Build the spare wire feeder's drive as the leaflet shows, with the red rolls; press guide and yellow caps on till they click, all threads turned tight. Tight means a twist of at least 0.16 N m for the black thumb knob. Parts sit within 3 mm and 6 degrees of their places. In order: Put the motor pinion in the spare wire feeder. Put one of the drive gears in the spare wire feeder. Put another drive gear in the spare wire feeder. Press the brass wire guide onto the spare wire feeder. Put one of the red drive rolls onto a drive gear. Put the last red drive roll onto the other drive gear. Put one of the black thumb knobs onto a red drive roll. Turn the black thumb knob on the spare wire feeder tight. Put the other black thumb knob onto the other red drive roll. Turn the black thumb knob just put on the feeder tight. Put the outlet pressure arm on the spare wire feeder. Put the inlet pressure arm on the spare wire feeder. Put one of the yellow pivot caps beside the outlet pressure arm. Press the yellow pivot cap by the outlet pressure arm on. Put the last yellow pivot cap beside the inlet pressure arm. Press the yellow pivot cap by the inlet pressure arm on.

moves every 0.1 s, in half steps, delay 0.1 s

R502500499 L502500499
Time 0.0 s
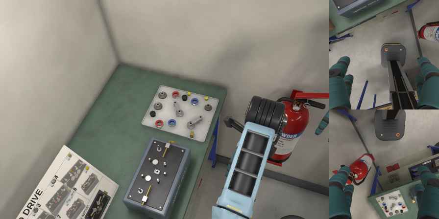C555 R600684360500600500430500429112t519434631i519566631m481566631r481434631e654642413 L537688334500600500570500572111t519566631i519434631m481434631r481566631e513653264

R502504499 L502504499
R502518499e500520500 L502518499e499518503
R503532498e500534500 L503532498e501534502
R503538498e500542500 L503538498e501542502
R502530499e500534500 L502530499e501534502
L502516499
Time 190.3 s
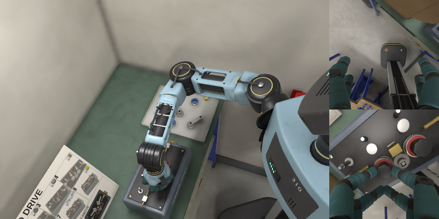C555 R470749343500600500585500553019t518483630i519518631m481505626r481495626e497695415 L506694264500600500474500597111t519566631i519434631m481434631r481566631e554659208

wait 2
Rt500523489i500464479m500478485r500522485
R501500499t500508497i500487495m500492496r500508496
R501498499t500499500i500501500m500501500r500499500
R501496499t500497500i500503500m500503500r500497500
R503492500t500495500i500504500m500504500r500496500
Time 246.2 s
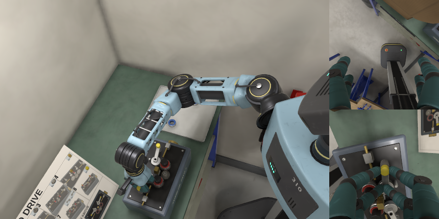C555 R454747343499600500416499554011t518488630i519515631m481505631r481493630e495701407 L506694264500600500474500597111t519566631i519434631m481434631r481566631e554659208

hold
R503502500t500504499i500493498m500493497r500507497
Rt500501500i500500501m500501500r500501500
R503504500t500498500i500502501m500502500r500498500
Rt500496500i500504500m500504500r500496500
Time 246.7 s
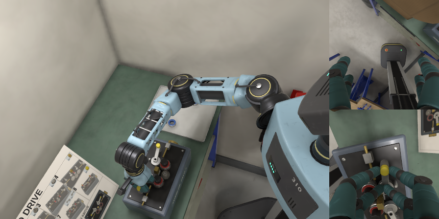C555 R454747343499600500416499554012t518487631i519516631m481506631r481493631e495701407 L506695264500600500474500597111t519566631i519434631m481434631r481566631e554659208

Rt500493500i500507500m500513500r500490500
Rm500515500r500490500
Rt500498500i500501500m500517501
Ri500498500m500509501
R501496501m500501500
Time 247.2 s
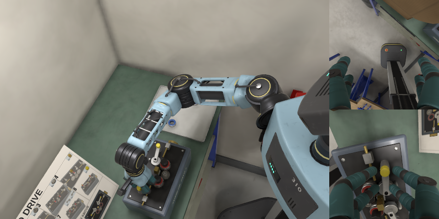C555 R454748343500600501416499554025t518481631i519521631m481521631r481482631e495702407 L506695264500600500474500597111t519566631i519434631m481434631r481566631e554659208

R503494500m500497500
R503490500
R503486500
R503480500
R503474500
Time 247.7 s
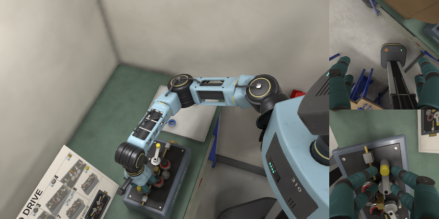C555 R454746343499600501416499554022t518481631i519519631m481519631r481481631e495701407 L506694264500600500474500597111t519566631i519434631m481434631r481566631e554659208

R509476498
R515482492
R522490488
R523498487
R520504490
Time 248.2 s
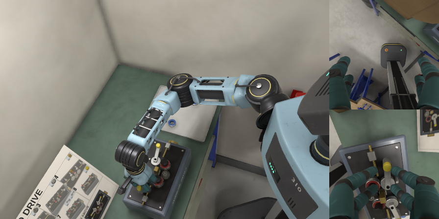C555 R456743341499600501416499554022t518481631i519519631m481519631r481481631e495700406 L506695264500600500474500597111t519566631i519434631m481434631r481566631e554659208

R513508494
R506512497
R503514500
R503516500
R503518500
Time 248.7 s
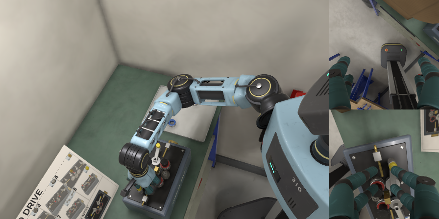C555 R458744340499600500416499554022t518481631i519519631m481519631r481481631e495701406 L506694264500600500474500597111t519566631i519434631m481434631r481566631e554659208

R503518500
hold
R503514500
R503508500
R503502500i500499502
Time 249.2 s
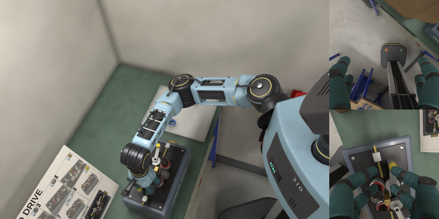C555 R458744340497600500416498554022t518481631i519519630m481519631r481481631e495701406 L506695264500600500474500597111t519566631i519434631m481434631r481566631e554659208

R503496500
R501492501i500499502
R498490504
R491490508i500500501
R482494513499500499500
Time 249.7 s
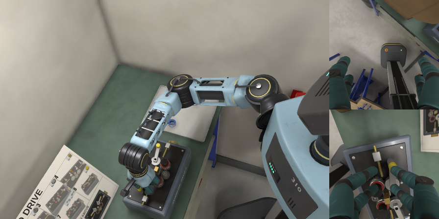C555 R457743341499600501416499554021t518481631i519519632m481519631r481481631e495701406 L506695264500600500474500597111t519566631i519434631m481434631r481566631e554659208

R479502516i500500499
R484516515i500500499
R490524509e501500501
R498524504
R501518501
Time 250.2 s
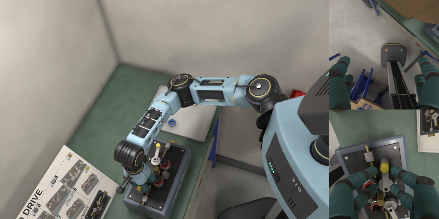C555 R454746343500600500416500554021t518481631i519519631m481519631r481481631e495701407 L506694264500600500474500597111t519566631i519434631m481434631r481566631e554659208

R503510500
hold
hold
hold
Rt500504500i500495500m500496500r500505500
hold
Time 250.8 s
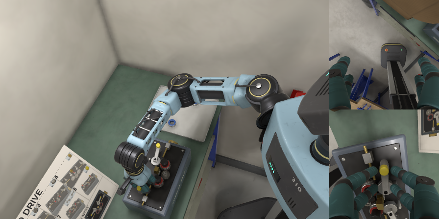C555 R454747343500600500416500554020t518482631i519518631m481518631r481482631e495701407 L506695264500600500474500597111t519566631i519434631m481434631r481566631e554659208

Rt500505500i500495500m500495500
Rt500505500i500495500m500495500r500505500
Rt501500500i500500499r500505500
Rt500499500i500500499m500495500r500505500
Rm500495500r500505500
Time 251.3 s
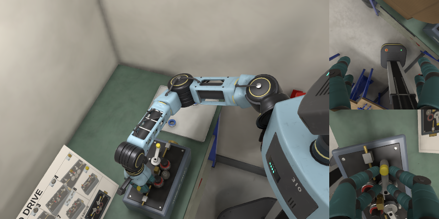C555 R454747343500600500416500554015t519485631i519516631m481512631r481489631e495701407 L506694264500600500474500597111t519566631i519434631m481434631r481566631e554659208

Rr500505500
Rm500495500r500505500
Rt500501500m500499500r500502500
Rt500505498i500494498m500495497r500504497
Rt500507498i500491497m500491496r500508496
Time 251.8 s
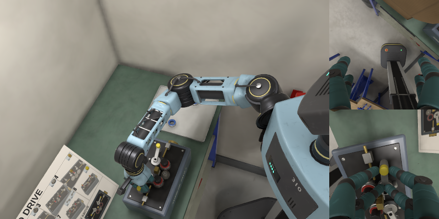C555 R454747343500600500416500554014t518485631i519515631m481508631r481494631e495701407 L506695264500600500474500597111t519566631i519434631m481434631r481566631e554659208

Rt500507497i500490496m500490495r500509495
R501496501t500507497i500488495m500490495r500510495
R501494501t500508497i500487495m500489495r500511495
R501492501t500509497i500486495m500488494r500512494
Rm500487494
hold
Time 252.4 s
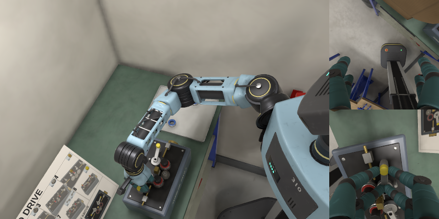C555 R454747343500600500416500554011t518486631i519513631m481506630r481495630e495701407 L506695264500600500474500597111t519566631i519434631m481434631r481566631e554659208

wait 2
R503498500t500505498i500493497m500494497r500506497
Rt500500499i500500499m500500499r500501500
R503496500t500498500i500502500m500502500r500498500
R503494500t500496500i500504500m500504500r500496500
R503492500t500490500i500510500m500513500r500485500
R503490500t500479500i500521500m500525501r500473501
R501478501t500472500i500529500m500533501r500465501
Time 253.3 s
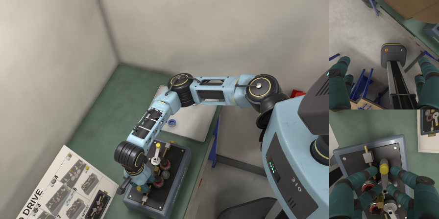C555 R454746343500600500416500554034t518474631i519524631m481519631r481481631e495701407 L506695264500600500474500597111t519566631i519434631m481434631r481566631e554659208

R503462500t500480500i500521500m500526500
R508436500
R517414501e489460502
R528398501m500503500e488442511
R539396505e489430515
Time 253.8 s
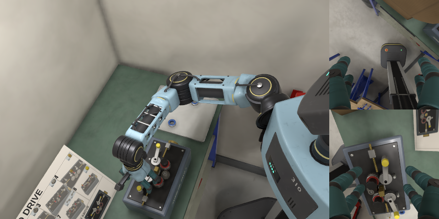C555 R456734343499600500416499554074t518455631i519545631m481544631r481455631e494695408 L506695264500600500474500597111t519566631i519434631m481434631r481566631e554658208

R549402504e493424520
R555412504e499424523
R549428504e502436520
R541446503e501452510
R527468503
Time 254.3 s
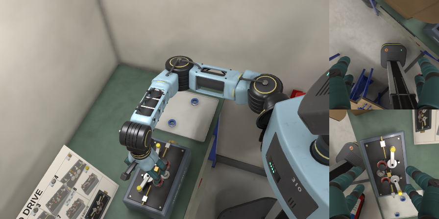C555 R465718343499600500416499554074t518455631i519545631m481545631r481455631e493682412 L506694264500600500474500597111t519566631i519434631m481434631r481566631e554659208

hold
R507494502
hold
hold
R503498500
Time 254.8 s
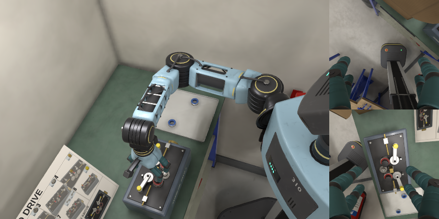C555 R466716344500600500416500554074t518455631i519545631m481545631r481455631e494681412 L506695264500600500474500597111t519566631i519434631m481434631r481566631e554659208

hold
hold
hold
hold
hold
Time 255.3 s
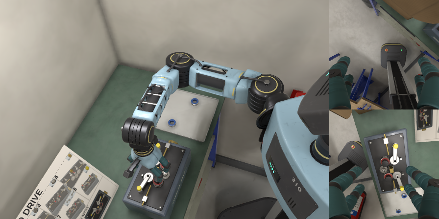C555 R466716344500600500416500554074t518455631i519545631m481545631r481455631e494681412 L506695264500600500474500597111t519566631i519434631m481434631r481566631e554659208

done
